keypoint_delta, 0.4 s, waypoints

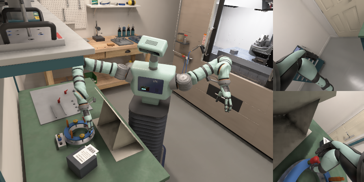R -253 779 880, 1 100 -1, 42 -1 -91, 34, tips 13 16 105, 20 63 106, 5 63 105. L 515 578 876, 0 100 0, -19 0 98, 81, tips 13 10 103, 18 -89 104, 3 -90 105. Base. Camera 882, 2 50 87, 100 -5 0

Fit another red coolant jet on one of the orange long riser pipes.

R500492501498500502502500494t500500500i500500500m500500500 L500500501500500500498500499 B500500500
